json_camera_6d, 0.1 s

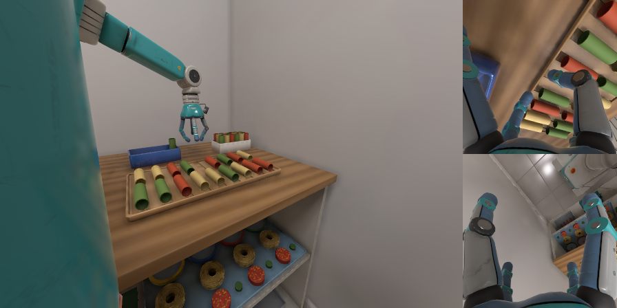R 400 -126 -32, 0 96 30, -64 -23 74, 126, tips 0 -73 123, 72 0 123, 0 72 123, -72 0 123. L -141 -60 595, 4 97 24, 95 -11 28, 33, tips 0 23 123, 96 0 108, 0 -23 123, -94 0 111. Base. Head 50 17. Camera 218, 0 -96 -30
{"right": {"position": [0.400, -0.126, -0.032], "rotation": [-0.771, 0.188, -0.609, -0.637, -0.228, 0.736], "gripper": 0.126, "thumb": [0.000, -0.073, 0.123], "index": [0.072, 0.000, 0.123], "middle": [0.000, 0.072, 0.123], "ring": [-0.072, 0.000, 0.123]}, "left": {"position": [-0.141, -0.060, 0.595], "rotation": [-0.301, -0.220, 0.928, 0.953, -0.113, 0.282], "gripper": 0.033, "thumb": [0.000, 0.023, 0.123], "index": [0.096, 0.000, 0.108], "middle": [0.000, -0.023, 0.123], "ring": [-0.094, 0.000, 0.111]}, "base": [0.000, 0.000, 0.000], "head": [0.880, 0.300]}

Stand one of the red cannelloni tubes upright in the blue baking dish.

{"right": {"position": [0.400, -0.126, -0.032], "rotation": [-0.771, 0.189, -0.609, -0.637, -0.228, 0.736], "gripper": 0.126, "thumb": [0.000, -0.073, 0.123], "index": [0.072, 0.000, 0.123], "middle": [0.000, 0.072, 0.123], "ring": [-0.072, 0.000, 0.123]}, "left": {"position": [-0.099, -0.039, 0.578], "rotation": [-0.475, -0.142, 0.869, 0.877, -0.154, 0.454], "gripper": 0.033, "thumb": [0.000, 0.023, 0.123], "index": [0.095, 0.000, 0.109], "middle": [0.000, -0.023, 0.123], "ring": [-0.097, 0.000, 0.108]}, "base": [0.000, 0.000, 0.000], "head": [0.878, 0.299]}
